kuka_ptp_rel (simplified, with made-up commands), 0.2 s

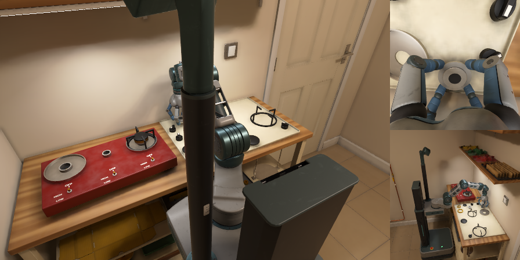R joints 32 -31 43 70 0 67 -51, 684 -98 33, 0 0 -100, 64 77 0, 68, tips 0 -44 156, 43 0 157, 0 43 157, -43 0 157. Torso joints 553. Base. Camera -341 304 711, 74 -35 -57, -45 -89 -3

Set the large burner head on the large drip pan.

PTP_REL {A1 -1.15, A2 0.16, A3 -2.94, A4 -0.62, A5 -0.01, A6 3.57, A7 1.00}
GRIP(52.9)
